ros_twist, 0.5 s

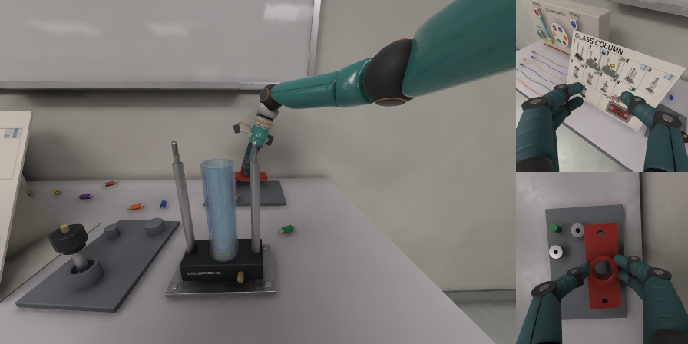R 628 -398 852, 21 26 -94, 77 -64 0, 32, tips 0 -24 145, 12 23 146, -12 28 147. L 587 287 1102, 83 -16 -53, -19 -98 0, 54, tips 0 36 145, 12 -35 146, -12 -35 147. Base. Head -41 21. Camera 178 -61 1058, 71 -61 -36, -65 -76 0

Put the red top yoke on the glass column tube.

right_twist: {linear: {x: -0.040, y: 0.064, z: 0.180}, angular: {x: 0.15, y: -0.17, z: -0.12}}
right_gripper: {position: 0.017}
right_thumb: {thumb_x: 0.000, thumb_y: 0.000, thumb_z: 0.000}
right_index: {index_x: 0.000, index_y: 0.000, index_z: 0.000}
right_middle: {middle_x: 0.000, middle_y: 0.000, middle_z: 0.000}
left_twist: {linear: {x: 0.000, y: 0.000, z: 0.000}, angular: {x: 0.00, y: 0.00, z: 0.00}}
left_gripper: {position: 0.055}
left_thumb: {thumb_x: 0.000, thumb_y: 0.000, thumb_z: 0.000}
left_index: {index_x: 0.000, index_y: 0.000, index_z: 0.000}
left_middle: {middle_x: 0.000, middle_y: 0.000, middle_z: 0.000}
cmd_vel: {linear: {x: 0.000, y: 0.000}, angular: {z: 0.000}}
head: {pan: 0.00, tilt: 0.00}
